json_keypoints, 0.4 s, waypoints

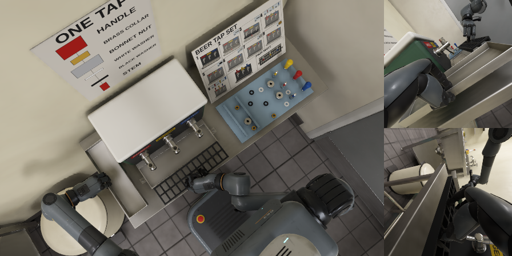R 347 6 867, 64 -2 -77, 16 98 11, 34, tips 16 11 124, 26 79 125, 6 45 63, -14 43 56. L 546 288 855, -4 -47 -88, 7 88 -47, 0, tips 16 -31 123, 23 -45 123, 6 -46 123, -13 -47 121. Base. Camera 316 44 2107, 15 -13 -98, -65 -76 0
{"right": {"points": [269.5, 8.4, 959.0, 342.5, -20.0, 864.2, 351.0, 32.9, 870.1], "thumb": [15.7, 11.5, 123.8], "index": [26.4, 78.7, 124.8], "middle": [5.6, 45.1, 63.4], "ring": [-13.6, 43.0, 56.3]}, "left": {"points": [551.1, 343.8, 960.7, 546.4, 296.7, 850.0, 545.0, 279.1, 859.3], "thumb": [15.7, -31.0, 123.0], "index": [23.3, -45.3, 123.2], "middle": [5.6, -45.7, 123.2], "ring": [-12.6, -47.1, 120.5]}, "base": [0.0, 0.0, 0.000]}

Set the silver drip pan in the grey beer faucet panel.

{"right": {"points": [260.9, -58.4, 959.7, 335.4, -80.7, 866.2, 341.8, -42.6, 870.3], "thumb": [21.2, 44.6, 116.7], "index": [23.4, 47.4, 115.8], "middle": [5.6, 45.1, 63.5], "ring": [-13.4, 42.6, 56.7]}, "left": {"points": [494.9, 331.7, 967.4, 493.0, 298.1, 851.8, 494.3, 279.4, 859.0], "thumb": [20.6, -61.2, 110.9], "index": [22.3, -27.3, 113.2], "middle": [5.6, -37.7, 117.2], "ring": [-12.6, -46.1, 120.5]}}
